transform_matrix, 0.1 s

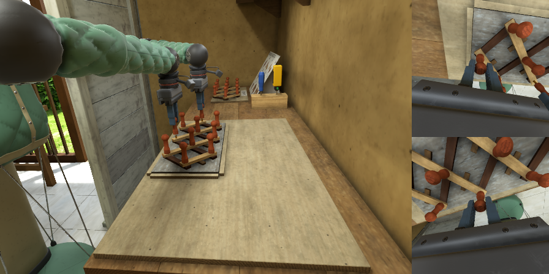R 638 216 117, 1 0 -100, 0 -100 0, 23. L 688 412 116, 0 0 -100, 0 -100 0, 23. Camera 969 -577 387, -24 89 -37, 97 24 -7
right matrix: 1.000 -0.001 0.007 0.638 -0.001 -1.000 0.001 0.216 0.007 -0.001 -1.000 0.117; gripper: 0.023
left matrix: 1.000 0.001 -0.003 0.688 0.001 -1.000 -0.001 0.412 -0.003 0.001 -1.000 0.116; gripper: 0.023

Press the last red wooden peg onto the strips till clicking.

right matrix: 1.000 -0.001 0.007 0.638 -0.001 -1.000 0.002 0.216 0.007 -0.002 -1.000 0.108; gripper: 0.000
left matrix: 1.000 0.001 -0.001 0.688 0.001 -1.000 0.000 0.412 -0.001 0.000 -1.000 0.107; gripper: 0.000
